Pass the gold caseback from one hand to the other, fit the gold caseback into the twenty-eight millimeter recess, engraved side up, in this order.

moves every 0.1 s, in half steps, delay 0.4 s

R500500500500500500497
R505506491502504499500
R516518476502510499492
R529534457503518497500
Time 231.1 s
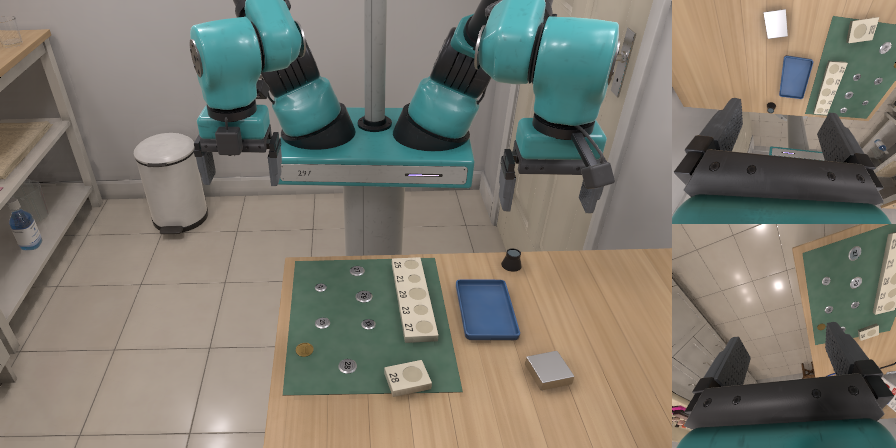C537 R457616439500600500600500491094 L564610407500600500400500508094

R539544441505526496493
R545554432507532496500
R546556433509534495492
R543556439508534494500
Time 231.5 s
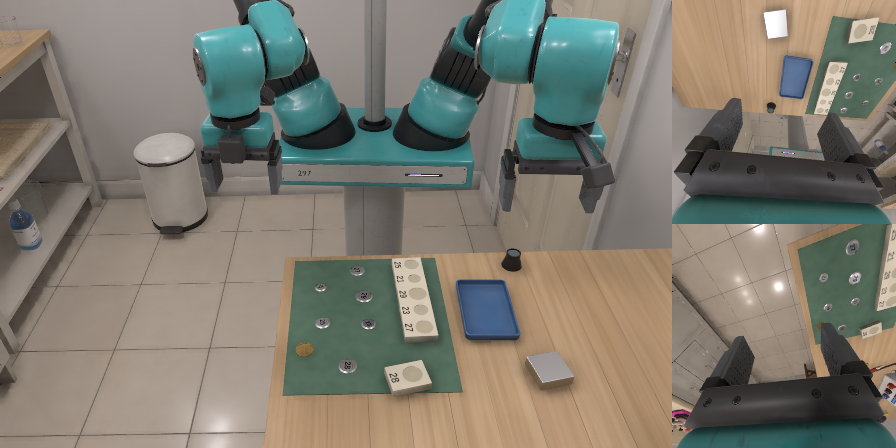C537 R460620434501600501599499483083 L564610407500600500400500508094

R536554444506534495493
R535554448506534495500
R534554451506534495492
R529552457506532495500
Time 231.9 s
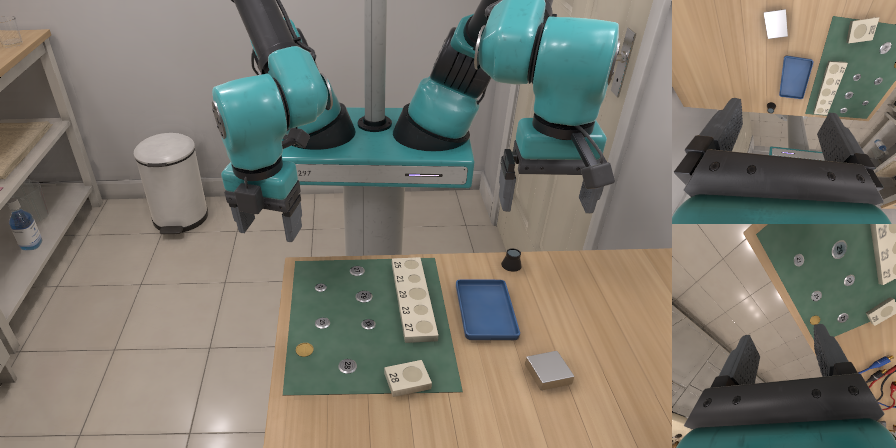C537 R470632420506600506591497459068 L564610407500600500400500508094

R528554461506534495497
R523550471506534495500
R519552473508534494500
R516550479508534494500
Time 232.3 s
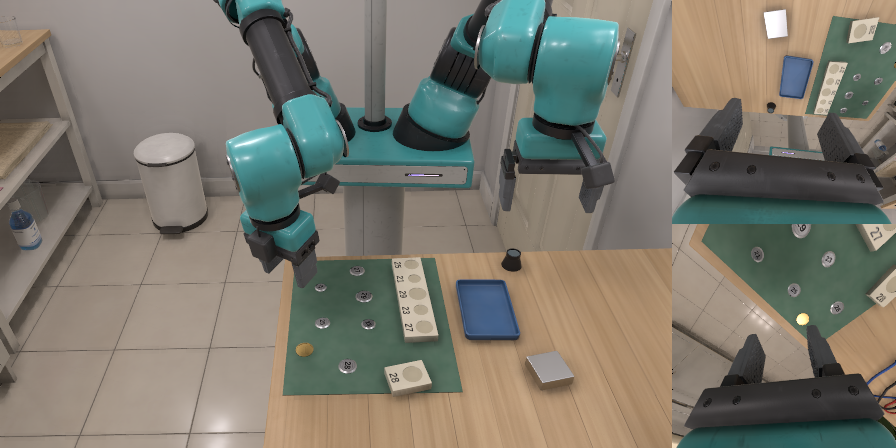C537 R477644409512599510578497437053 L564610407500600500400500508094

R512550483506534495500
R508542488505528496500
R506536492505524496500
R505526496503516497500
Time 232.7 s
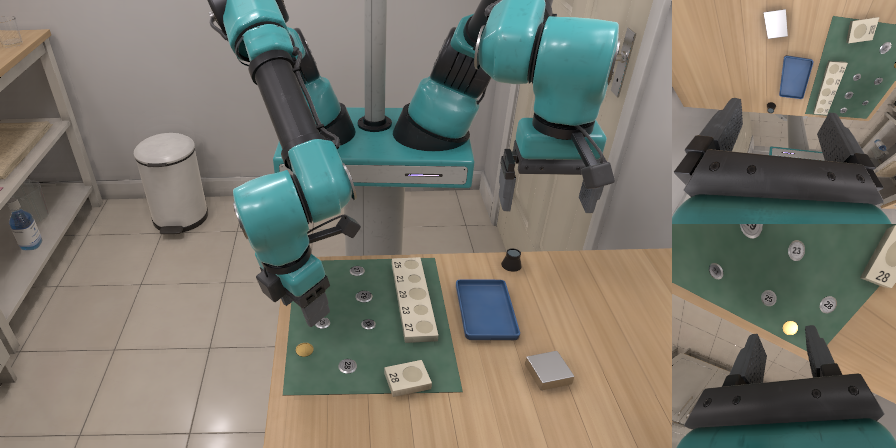C537 R481655403519598511559498419050 L564610407500600500400500508094

R502520499502508499500
R500512500
hold
R500500500500500500500
